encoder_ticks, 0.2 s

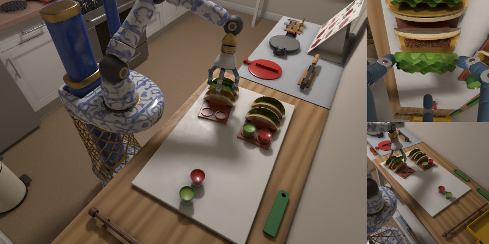R joints -91 47 -71 98 28 70 31, 415 251 126, 7 -30 -95, 95 -26 16, 99, tips 0 -65 146, 51 30 146, -43 25 147. Torso joints 529. Base. Camera 715 -507 785, -36 56 -74, 84 55 1
1012,2588,1239,3161,2369,2845,2405,99,0,-65,146,51,30,146,-43,25,147,529,0,0,2048

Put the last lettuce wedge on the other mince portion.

1028,2598,1257,3165,2380,2833,2399,84,0,-59,147,44,23,147,-42,25,147,529,0,0,2048
